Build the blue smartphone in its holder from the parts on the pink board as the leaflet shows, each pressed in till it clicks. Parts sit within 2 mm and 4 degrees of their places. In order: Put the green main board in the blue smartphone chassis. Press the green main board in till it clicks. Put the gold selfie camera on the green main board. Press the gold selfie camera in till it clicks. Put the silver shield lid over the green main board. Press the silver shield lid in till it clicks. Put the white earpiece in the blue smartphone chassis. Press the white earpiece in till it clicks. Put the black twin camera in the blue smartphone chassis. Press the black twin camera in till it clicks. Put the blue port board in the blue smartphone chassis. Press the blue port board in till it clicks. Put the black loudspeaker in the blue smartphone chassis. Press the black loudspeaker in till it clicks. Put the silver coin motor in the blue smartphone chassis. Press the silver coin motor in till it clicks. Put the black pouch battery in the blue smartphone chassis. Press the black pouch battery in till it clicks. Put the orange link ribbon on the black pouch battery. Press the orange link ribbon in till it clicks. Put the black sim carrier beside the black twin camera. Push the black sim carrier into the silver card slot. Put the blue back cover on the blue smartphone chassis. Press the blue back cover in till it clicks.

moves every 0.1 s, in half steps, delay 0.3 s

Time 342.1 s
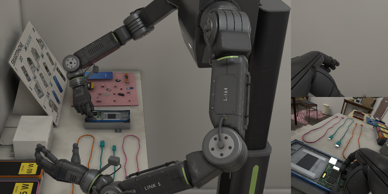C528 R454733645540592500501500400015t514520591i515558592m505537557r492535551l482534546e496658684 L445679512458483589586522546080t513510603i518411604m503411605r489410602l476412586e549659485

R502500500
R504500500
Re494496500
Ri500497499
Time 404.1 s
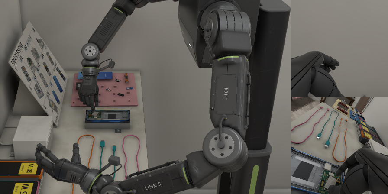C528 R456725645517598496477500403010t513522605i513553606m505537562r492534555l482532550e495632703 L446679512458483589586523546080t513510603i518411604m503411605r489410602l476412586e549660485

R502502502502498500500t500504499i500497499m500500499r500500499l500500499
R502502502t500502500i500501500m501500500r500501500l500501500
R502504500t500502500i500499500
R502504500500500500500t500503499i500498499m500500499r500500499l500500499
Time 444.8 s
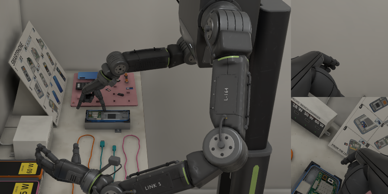C528 R453726646500600492400500506060t513489603i513588604m505536563r492534556l482533550e546677676 L446679512458483589586523546080t513510603i518411604m503411605r489410602l476412586e548659485

hold
R504494506498494502500
R506492510498486502500t500508501i500497501
R509492518498474500500t500511498i500492499
R513496525498464500500t500514493i500488494
R515498531496454500500t500513487i500488488
R520500535496444500500t500511489i500490488
R522500539496438500500t500510494i500490493
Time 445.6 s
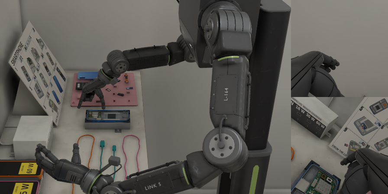C528 R453725648500600491400500498047t513499603i513581605m505536563r492534556l482533550e546674683 L446679512458483589586523546080t513510603i518411604m503411605r489410602l476412586e548659485

R524500543496432500500t500501499i500499499m500500499r500500499
R524498545496430498500t500503499i500497499m500500498r500500498l500500498
R522498549496430498500m500501500r500501500l501500500e432398579
R522498551496430496500i501495498m500500499r500500499l500500499e442422553
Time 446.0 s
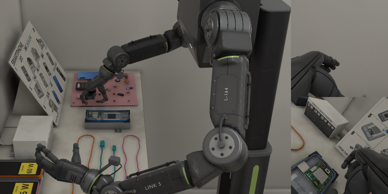C528 R456726653503599490406499467025t513513591i513566592m505536563r492534556l482533550e541661700 L446679512458483589586523546080t513510603i518411604m503411605r489410602l476412586e548659485

R522498551496430498500i500498500m500500501r500500501l500500501
R522498547496430498500i500499500
R522496543494428498500t500501500i500498500m500500499r500500499l500500499
R522496541494428496500t500499500i500499500m499500500r500500501l501500500
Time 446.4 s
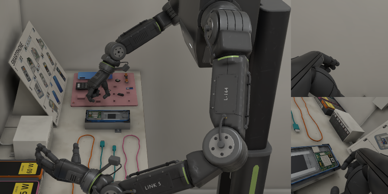C528 R460726660508599491426500433022t513515590i514563591m505537562r492534555l482533549e531647710 L445679512458483589586522546080t513510603i518411604m503411605r489410602l476412586e548660485

R524496541496428496500t500501500i500497500m500500499r500500499l500500499
R524498539496428496500i500501500m500500501r500500501l500500501
R524500541498428496500
R524500541498428496500
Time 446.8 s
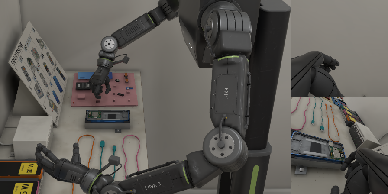C528 R464725668512599493457499410021t513515590i514562591m505536562r492534555l482533549e528647710 L446679512458483589586523546080t513510603i518411604m503411605r489410602l476412586e549660485

R524498541500428496500e449494490
R526498541502428494500e444482495
R524498541502426494500e442476495
R524500541502426494500e440470495
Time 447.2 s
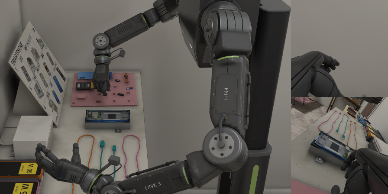C528 R467726675516599497496497400020t513516590i514563591m505536562r492534556l482533550e522648708 L445679512458483589586523546080t513510603i518411604m503411605r489410602l476412586e549660485

R524500541502428496500e434458499
R526498543504428496500e432448499
R526498545504430496500e436446497
R526498545504432496500e444452495
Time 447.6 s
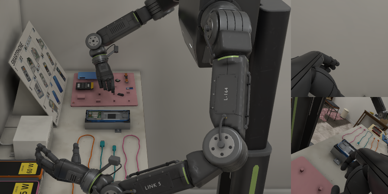C528 R471726682518598505541497409020t513516590i514563591m505536562r492534556l482533550e512644707 L445679512457483589586523546080t513510603i518411604m503411605r489410602l476412586e549660485

R524500543504436496500e452462492
R522504537504440496500e463474490
R519510531504448498500e471486489
R517522525504456498500e473498483
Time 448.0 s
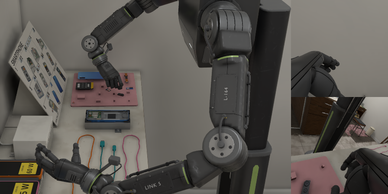C528 R475726688517598512569497428020t513516590i514563591m505536562r492534556l482533550e503635707 L445679512458483589586523546080t513510603i518411604m503411605r489410602l476412586e549660485

R513534519502466498500e475508479
R509538512502478500500e475514477
R504538506502488500500e479518477
R502524502e485512483
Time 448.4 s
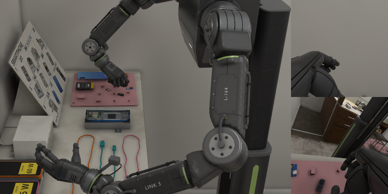C528 R478729694513597518588497452020t513516590i514563591m505536562r492534556l482533550e499634705 L446679512458483589586523546080t513510603i518411604m503411605r489410602l476412586e549659485

hold
hold
hold
hold
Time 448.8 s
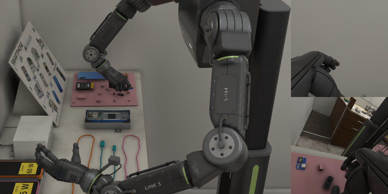C528 R478734695513597519590497457020t513516590i514563591m505536562r492534556l482533550e496636702 L445679512457483589586522546080t513510603i518411604m503411605r489410602l476412586e549659485

R506506508
R509514514502500500500
R509524516e489512486
R507528514e485516481
R504528508
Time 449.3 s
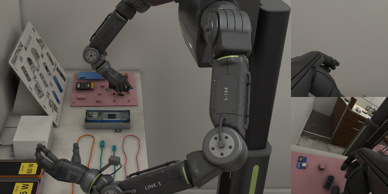C528 R479735695513597520590497457020t513516590i514563591m505536562r492534556l482533550e496637702 L446679512458483589586523546080t513510603i518411604m503411605r489410602l476412586e549659485

R502524504
hold
R502506500
hold
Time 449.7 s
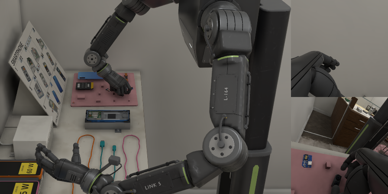C528 R479739697513597520590497456020t513516590i514563591m505536562r492534556l482533550e495639699 L445679512458483589586523546080t513510603i518411604m503411605r489410602l476412586e549659485

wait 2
R502502500
R502502500500498498500
hold
R502500500t501504501i501495501
hold
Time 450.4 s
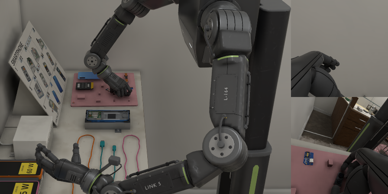C528 R479740697513597520590497457020t513516590i514563591m505536562r492534556l482533550e494640698 L446679512458483589586523546080t513510603i518411604m503411605r489410602l476412586e549659485

Ri500495500
Rt500504500i500495500
Ri500495500
Ri501495500
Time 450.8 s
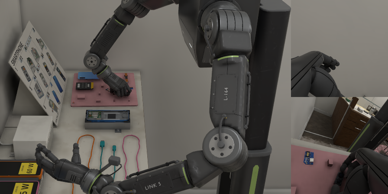C528 R479740697513597521590497457016t514518591i514558592m505536562r492534556l482533550e494640698 L445679512458483589586522546080t513510603i518411604m503411605r489410602l476412586e549659485

Rt499500500i500498499
R504500500t500501499m500500498r500500498l500500498
Rm500500497
Rt500503499i500497499r500500497l501500498
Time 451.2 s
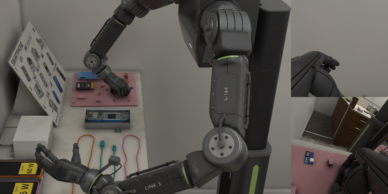C528 R479740697513597521590497457014t514519591i515555592m505536562r492534556l482533550e494640698 L446679512458483589586523546080t513510603i518411604m503411605r489410602l476412586e549659485

Rm500500497l501501498
hold
hold
R502490500r500501499l500500499
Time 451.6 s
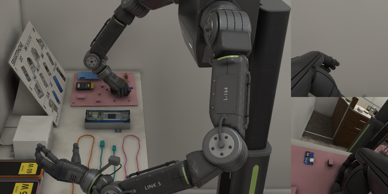C528 R479740697513597520590497457013t514520590i514555592m505536559r492534553l482533548e494640698 L445679512458483589586523546080t513510603i518411604m503411605r489410602l476412586e549659485

R502478500
R502464500502506502500
R502456498500512502500
R502458498500522500500
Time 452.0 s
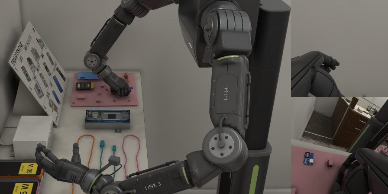C528 R479739697513597521590497457013t514520591i514556592m505536558r492534552l482534546e494639699 L445679512458483589586523546080t513510603i518411604m503411605r489410602l476412586e549659485

R502466498500528500500
R500476498500536500500
R500486496500540500500
R502492496500542500500
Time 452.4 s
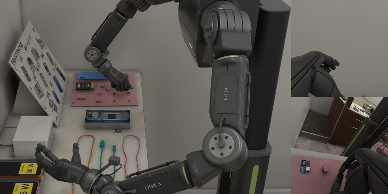C528 R479732697515597519585497447013t514521591i514556592m505536558r492534552l482534546e497634703 L446679512458483589586523546080t513510603i518411604m503411605r489410602l476412586e549659485

R502494496502542500500
R502496498502542500500
R502498498500542500500
R502500498500544500500
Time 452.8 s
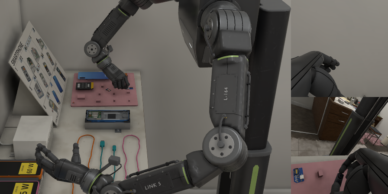C528 R479731696519597516572498431013t514521591i514556592m505536558r492534552l482534546e499634706 L445679512458483589586523546080t513510603i518411604m503411605r489410602l476412586e549659485

R502500498500544500500
R502498498500544502500
R502498496500542502500
R502498496500542502500e515490513
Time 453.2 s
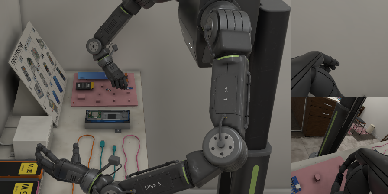C528 R479731696523597512553498415013t514521591i514556592m505536558r492534552l482534546e502634707 L446679512458483589586523546080t513510603i518411604m503411605r489410602l476412586e549659485

R502500498502542500500
R502502498502542500500
R502504498500540500500
R504510498500538500500
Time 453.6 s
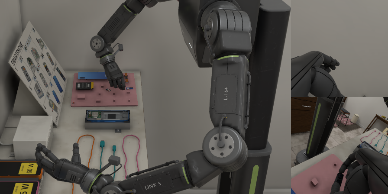C528 R479731695525597506529499404013t514521591i514556592m505536558r492534552l482534546e505632709 L446679512458483589586523546080t513510603i518411604m503411605r489410602l476412586e549660485

R502516498500534500500
R502526498500526500500
R502534498500518500500i501495498r500500499
R502536498
